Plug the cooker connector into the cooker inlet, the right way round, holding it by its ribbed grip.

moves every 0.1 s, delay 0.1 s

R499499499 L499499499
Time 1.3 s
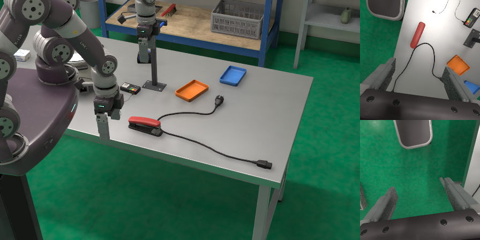C537 R442729538499600499520501598094e406617516 L467723640499600499520501598094e427617612

B505500496
B517498486
B532497474
B544495464
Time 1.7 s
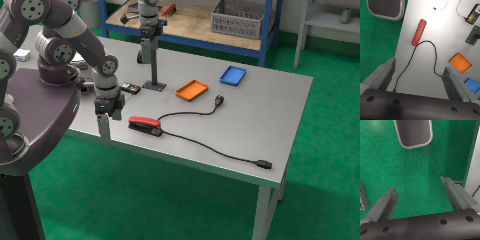C537 R446729534500600499524501597094e411617513 L475723635500600499524501597094e436617608

B550494459
B549494460
B543495465
B530497475
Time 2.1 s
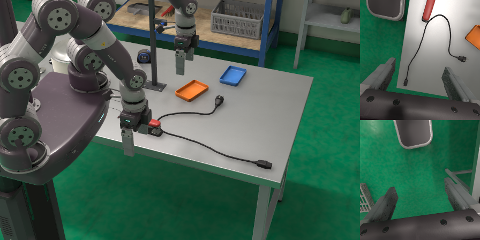C537 R467730517498600500535501594094e426617502 L507724614499600500535501594094e461617593

B515499487
hold
hold
hold
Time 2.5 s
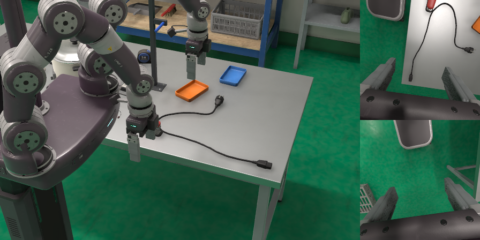C537 R467729516499600499537501593094e428617500 L509723612500600499537501593094e465616590

hold
hold
hold
hold
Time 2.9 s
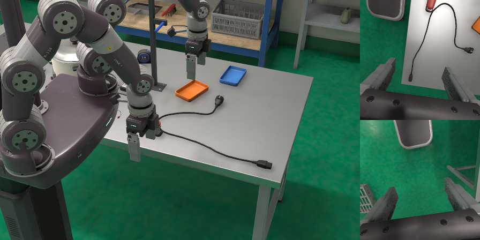C537 R468729515499600499537501593094e429617499 L510724611499600500537501593094e466617590

hold
hold
hold
L506507496500500499500
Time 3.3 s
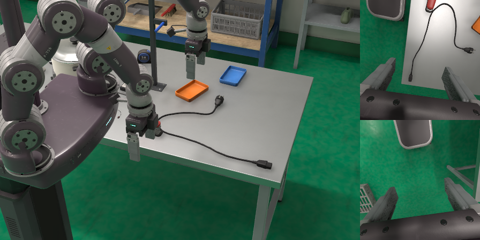C537 R468729515499600499537501593094e429617500 L510724611499600500537501593094e466617590

L513516492499500498493
L521526489499500497500
L527532486499500495495
L531538484498499494500
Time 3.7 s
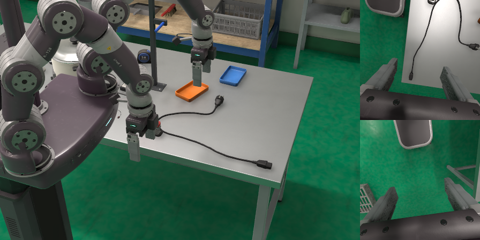C537 R468729515499600499537501593094e429617500 L518734607503600498537501593082e475623592

L533539483498499494496
L533540483498500494500
L533540483498500493495
L533540483498500493500
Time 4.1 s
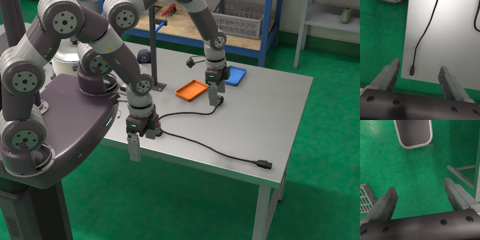C537 R468729515499600499537501593094e428617500 L532751601510599495536501593073e489636592

L532539483498499493495
L533540483498499493500
L533539483498500493495
L533540483498500493500
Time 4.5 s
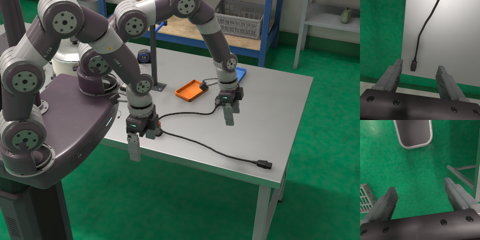C537 R468729515499600499537501593094e428617500 L546768594518598493535500593063e500653590

L533539483498500493495
L533539483498499493500
L534538483498499493496
L532536484498500494500
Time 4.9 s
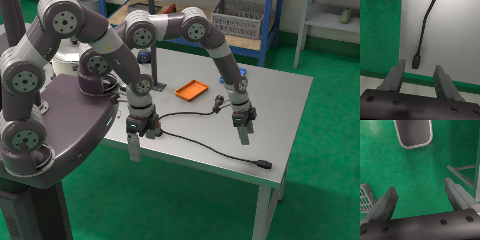C537 R468729515499600499537501593094e428617500 L560786587526596491534500594054e507672586

L529533485498500494500
L522525489498500495500
L515516492499500496500
L508506495
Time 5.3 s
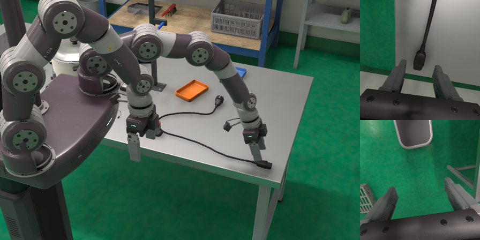C537 R468729515499600499537501593094e428617500 L570797583531594488535500594054e510688584

L502501498500500498497
hold
L499499500
hold
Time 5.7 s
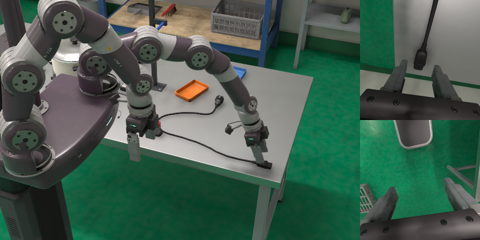C537 R468729515499600499537501593094e428617500 L571798582532594488535500594051e510689583

hold
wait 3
L498497499
hold
hold
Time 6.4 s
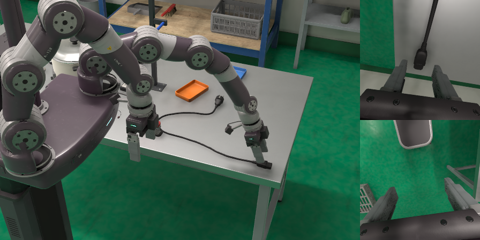C537 R468729515499600499537501593094e428617500 L571798582532594488535500594051e510689583

hold
L497507501
L495515502500501500500
L494519502
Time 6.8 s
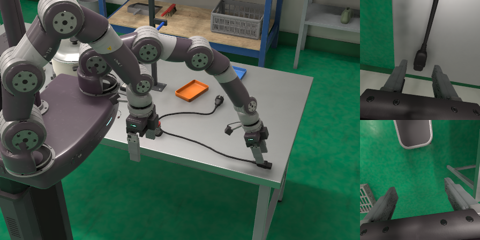C537 R468729515499600499537501593094e428617500 L570801583532594488535500594051e509692584

L496517501499501500500
L496514500
L497511500
hold
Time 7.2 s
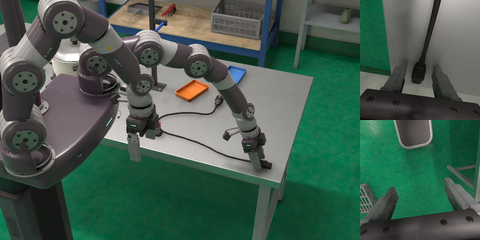C537 R468729515499600499537501593094e428617500 L569808583531594487536501593051e509698585

L499501499
hold
L500501499500500500487
hold
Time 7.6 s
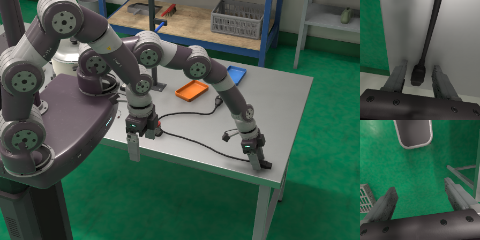C537 R468729515499600499537501593094e429617500 L569808583532594488536500593039e509699584

hold
hold
L499501498499501499462
hold
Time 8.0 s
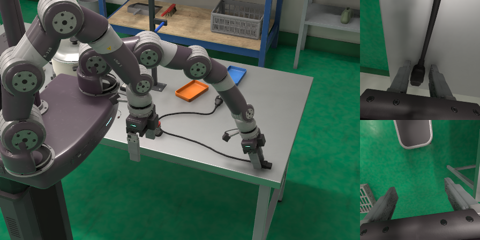C537 R468729515499600499537501593094e429617500 L569808583532594488536500593025e509699584

L499501498500500500500
hold
hold
L499501499
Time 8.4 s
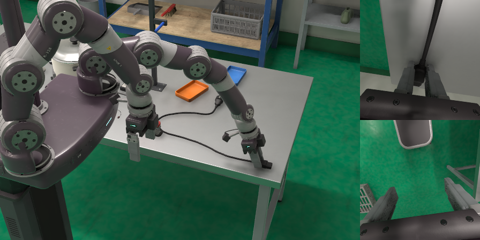C537 R468729515499600499537501593094e429617500 L569808583532594488536500593025e509699584

hold
hold
L499496500501503500500
L499489500502507501500
L499480502503511502500
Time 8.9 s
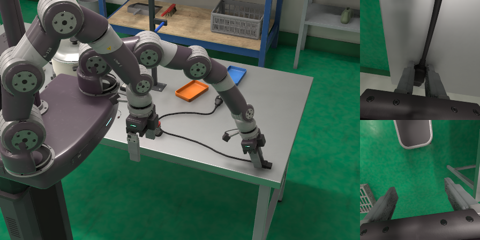C537 R468729515499600499537501593094e429617500 L569806583531594487540499591025e509697584

L497474502505514504500
L495470502506516504500
L494468501506517504500
L492469499505517504500
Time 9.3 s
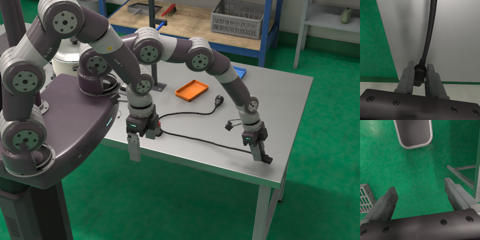C537 R468729515499600499537501593094e428617500 L568797584524596488557496582025e510686585

L490469498505518504500
L488469496506518504500
L486469495506518504500
L484469494505518504500
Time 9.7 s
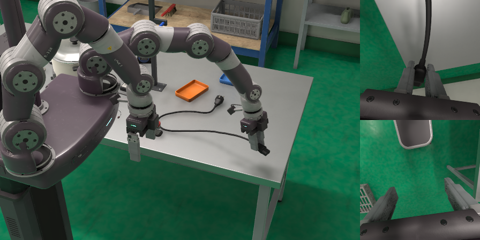C537 R468729515499600499537501593094e428617500 L565785583517598490576493565025e509674583

L482469493505518504500
L480470491505518504500
L478469490504518504500
L476469489504518505500
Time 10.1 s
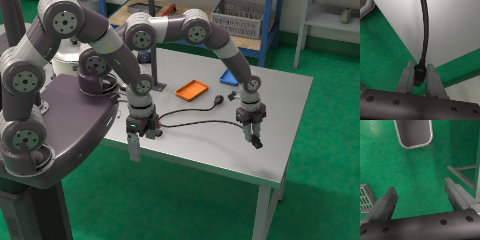C537 R468729515499600499537501593094e428617500 L557772580510599493591494542025e505661580

L475469488504518504500
L473469486504518504500
L471470485504519504500
L470470484504519504500
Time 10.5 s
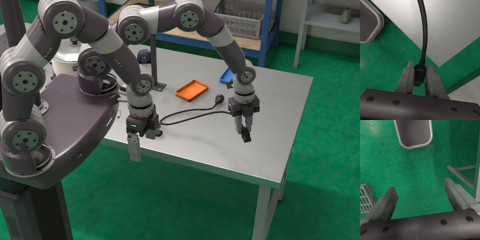C537 R468729515499600499537501593094e428617500 L547760575504600497599497517025e499647575

L469469484504518504500
L468469483504518504500
L467470483504518504500
L469471484503517504500
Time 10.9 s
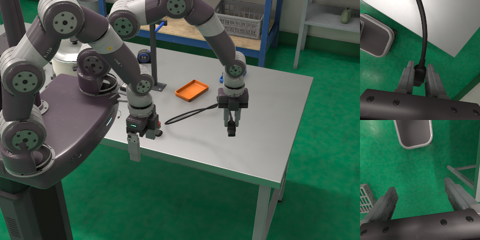C537 R468729515499600499537501593094e429617500 L535748568499600502600501490025e490635569

L472474486503515504500
L478480489502512503500
L485486492502508502500
L491492495501505501500
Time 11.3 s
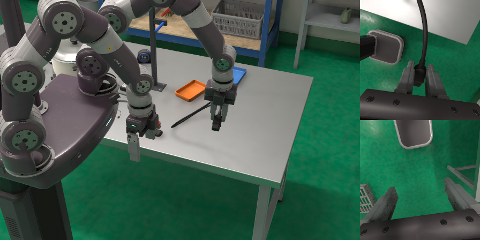C537 R468729515499600499537501593094e429617500 L524738563496600507595506470025e482628566

hold
hold
hold
hold
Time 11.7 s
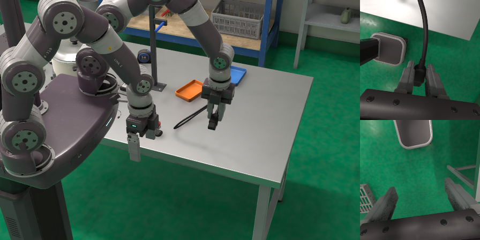C537 R468729515499600499537501593094e429617500 L524737563496600507595506468025e481627566

hold
hold
hold
hold
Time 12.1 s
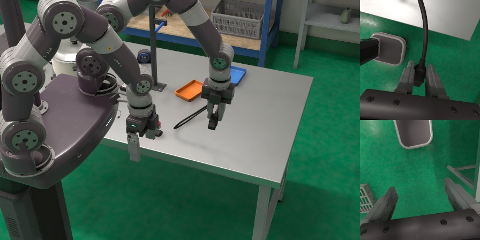C537 R468729515499600499537501593094e428617500 L524737563496600507595506468025e481627566

hold
hold
hold
hold
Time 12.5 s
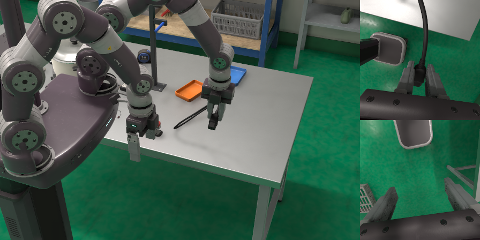C537 R468729515499600499537501593094e428617500 L524737563496600507595506468025e481627566

hold
hold
hold
hold
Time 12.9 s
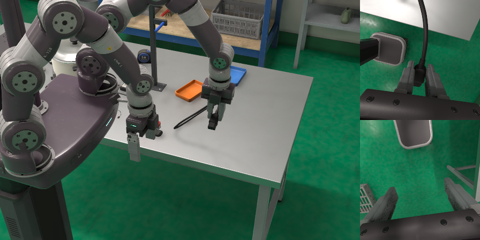C537 R468729515499600499537501593094e429617500 L524737563496600507595506468025e481627566

hold
hold
hold
hold
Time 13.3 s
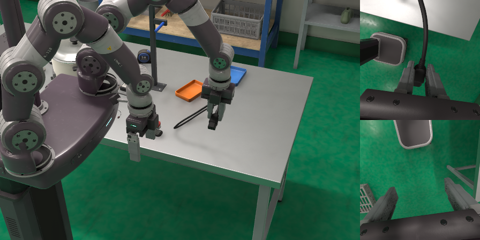C537 R468729515499600499537501593094e428617500 L524737563496600507595506468025e481627566

hold
hold
hold
hold
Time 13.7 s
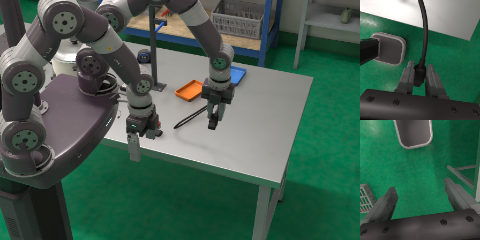C537 R468729515499600499537501593094e429617500 L524737563496600507595506468025e481627566

hold
hold
hold
hold
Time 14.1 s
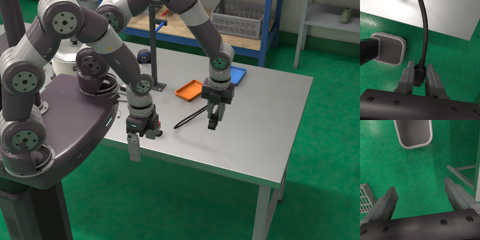C537 R468729515499600499537501593094e429617500 L524737563496600507595506468025e481627566

hold
hold
hold
hold
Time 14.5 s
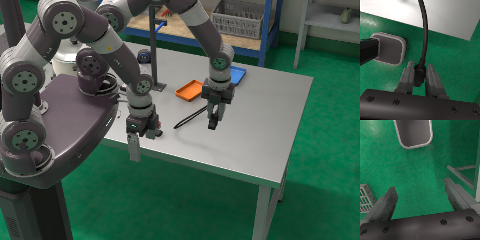C537 R468729515499600499537501593094e429617500 L524737563496600507595506468025e481627566

hold
hold
hold
hold
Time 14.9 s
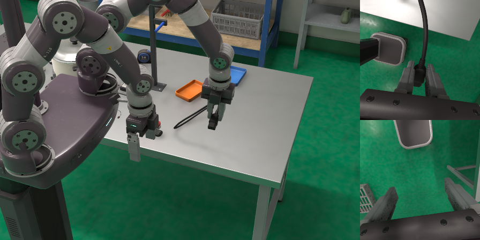C537 R468729515499600499537501593094e429617500 L524737563496600507595506468025e481627566

hold
hold
hold
hold
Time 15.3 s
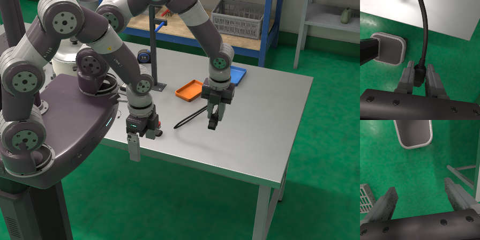C537 R468729515499600499537501593094e429617500 L524737563496600507595506468025e481627566

hold
hold
hold
hold
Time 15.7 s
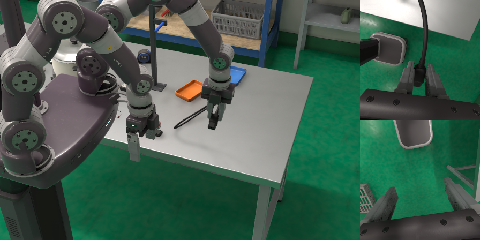C537 R468729515499600499537501593094e429617500 L524737563496600507595506468025e481627566

hold
hold
hold
hold
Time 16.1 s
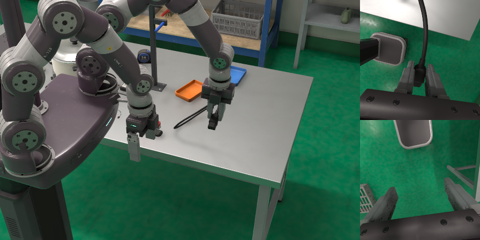C537 R468729515499600499537501593094e429617500 L524737563496600507595506468025e481627566

hold
hold
hold
hold
